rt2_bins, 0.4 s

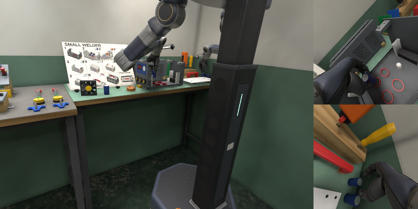R 524 -551 891, -10 -36 -93, 97 -26 0, 42, tips 15 18 124, 23 76 125, 6 75 125, -10 40 66, -21 39 60. L 469 25 919, 0 1 -100, -97 26 1, 21, tips 15 -28 124, 25 -63 125, 7 -66 125, -10 -43 56, -22 -42 51. Base. Camera -550 689 1104, 78 -53 -34, -55 -83 5

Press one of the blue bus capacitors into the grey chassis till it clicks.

0 128 128 128 128 128 128 143 128 128 128 128 128 128 128 128 128 128 128 128 128 128 128 128 128 108 128 128 128 238 127 135 132 128 125 129 128 125 129 128 128 128 128 128 128 128 128 128
